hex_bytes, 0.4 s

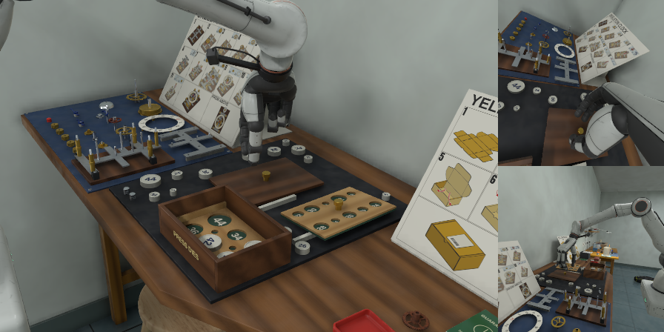R 12 459 980, -5 99 -14, -6 14 99, 41, tips 22 35 177, 34 97 178, 9 98 178, -14 57 93, -30 55 84. Base. Camera 555, 0 45 89, 100 -1 0

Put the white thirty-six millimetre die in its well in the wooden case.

7DBBC57FF70E7FFB5FB1E800800800800800800800800800800800800800800800800800800
